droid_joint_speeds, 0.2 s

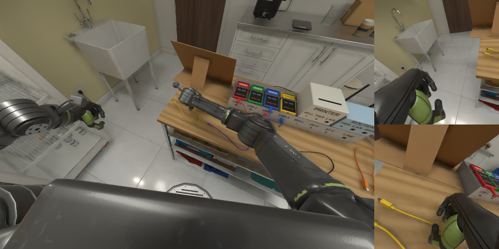R joints 60 -2 -77 59 20 -85 107, 591 27 27, 11 14 -98, 76 -66 -1, 10, tips 17 29 106, 18 64 108, 7 43 74, -10 40 66, -21 39 60. L joints 99 110 -103 143 57 -60 70, 330 371 196, 10 -23 -97, -91 -42 0, 10, tips 18 -29 107, 18 -65 108, 6 -43 74, -10 -40 66, -22 -39 60. Torso joints 467. Base. Head 7 57. Camera 92 12 603, 54 6 -84, 12 -99 0

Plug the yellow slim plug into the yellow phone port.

[0.02, -0.01, -0.06, -0.03, 0.04, 0.03, 0.04, 0.90, 0.000, 0.000, 0.000, 0.000, 0.000, 0.000, 0.000, 0.000, 0.000, 0.000, 0.000, 0.000, 0.000, 0.000, 0.000, 0.00, 0.00, 0.00, -0.01, 0.00, 0.01, -0.01, 0.89, 0.000, 0.000, 0.000, 0.000, 0.000, 0.000, 0.000, 0.000, 0.000, 0.000, 0.000, 0.000, 0.000, 0.000, 0.000, 0.000, 0.000, 0.000, 0.00, 0.00, 0.00]
